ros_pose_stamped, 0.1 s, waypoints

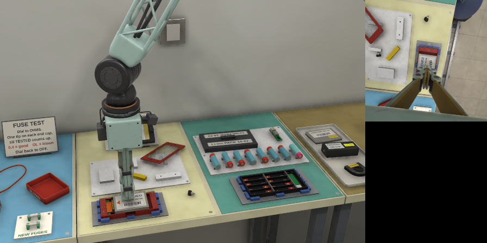R 278 -776 56, 1 0 -100, 72 70 0, 0. Base. Camera 994 -158 768, -75 -47 -48, -53 85 -1
pose: {position: {x: 0.2779, y: -0.7755, z: 0.0557}, orientation: {x: 0.390, y: 0.921, z: 0.001, w: 0.003}}
gripper: {position: 0.0000}
base: {forward: 0.0000, left: 0.0000, turn_left: 0.000}

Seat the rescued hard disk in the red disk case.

pose: {position: {x: 0.2779, y: -0.7755, z: 0.0407}, orientation: {x: 0.393, y: 0.919, z: 0.004, w: 0.003}}
gripper: {position: 0.0005}
base: {forward: -0.0004, left: 0.0005, turn_left: 0.001}
